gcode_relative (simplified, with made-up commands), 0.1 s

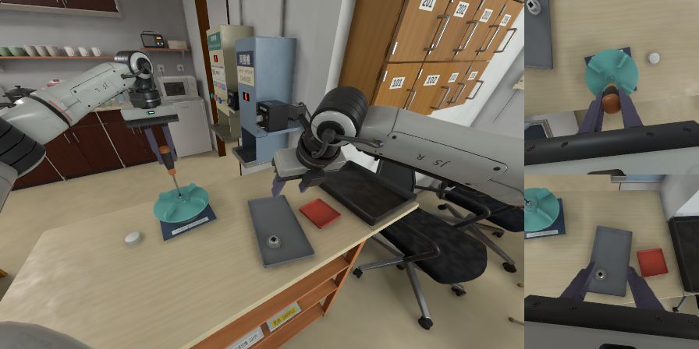R 516 106 240, 40 29 -87, 60 -80 0, 66. L 501 514 256, 0 -1 -100, -77 64 -1, 28. Base. Camera 152 34 532, 77 32 -56, 38 -92 0

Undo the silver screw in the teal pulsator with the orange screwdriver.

T2 G91 G1 X0.1 Y-0.5 Z-0.6 A0.2 B0.1 C-10.5 S18.5
